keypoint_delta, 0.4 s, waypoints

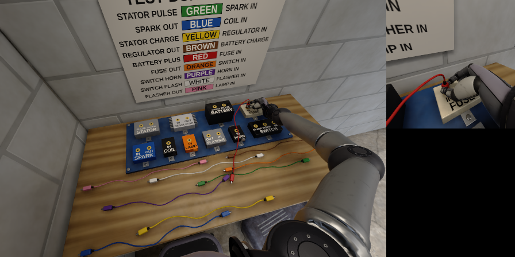R 279 554 591, -64 62 46, 54 -6 84, 2, tips 14 29 104, 13 49 106, 5 38 53, -8 37 47. Base. Head -14 52. Camera 612, 0 78 62, 100 0 0

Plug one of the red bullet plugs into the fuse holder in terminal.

R505498507496501490491503483t499526488i506472485m500500500r500500500 B500500500
